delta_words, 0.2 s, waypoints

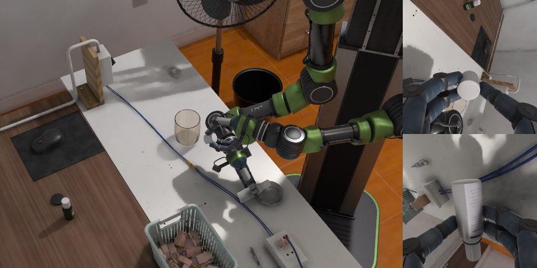R 212 1527 1056, 47 67 -57, -5 66 75, 26, tips 0 -22 144, 12 21 146, -12 22 147. L 74 1305 1084, -78 59 22, -49 -79 37, 16, tips 0 18 144, 12 -17 146, -12 -14 146. Camera 1593, 2 77 64, 100 -3 0

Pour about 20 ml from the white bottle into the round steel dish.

R right 0 tipaway 0 close 15t500526489i500477491m500476490 L right 0 tipaway 0 close 16t500483493i500518492m500512495
